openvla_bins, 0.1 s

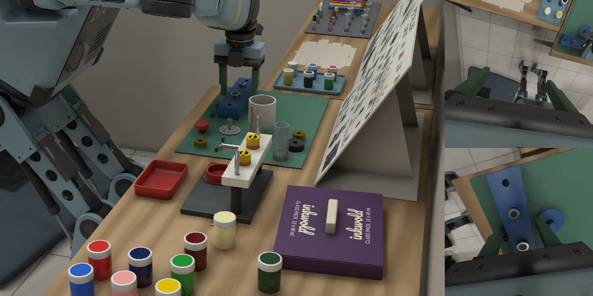R 39 -134 1761, -1 90 44, 96 13 -25, 64. L 18 -561 1901, -1 89 45, -26 43 -86, 110. Camera 703, 1 -89 -45

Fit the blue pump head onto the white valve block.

128 129 128 128 128 128 148 128 128 128 128 128 128 255
